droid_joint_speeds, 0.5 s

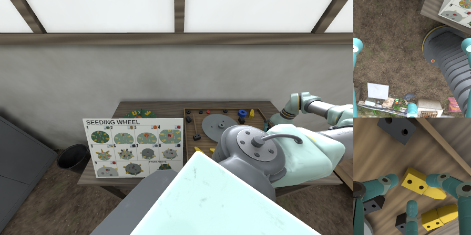R joints 90 134 -113 78 -107 80 -41, -78 -730 877, 0 1 -100, -78 63 0, 46, tips 0 -31 146, 26 16 146, -27 15 147. L joints 118 35 -94 89 -112 128 -79, 496 189 1209, 0 0 -100, 0 -100 0, 142, tips 0 82 147, 71 -41 147, -71 -41 147. Torso joints 406. Base. Head -50 46. Camera 74 -64 1442, 45 -53 -72, -77 -64 0

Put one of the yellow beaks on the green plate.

[0.02, 0.00, -0.03, -0.01, 0.00, -0.03, 0.01, 0.68, 0.000, 0.000, 0.000, 0.000, 0.000, 0.000, 0.000, 0.000, 0.000, 0.00, 0.00, 0.00, 0.00, 0.00, 0.00, 0.00, 0.00, 0.000, 0.000, 0.000, 0.000, 0.000, 0.000, 0.000, 0.000, 0.000, 0.000, 0.000, 0.000, 0.000, 0.00, 0.00]
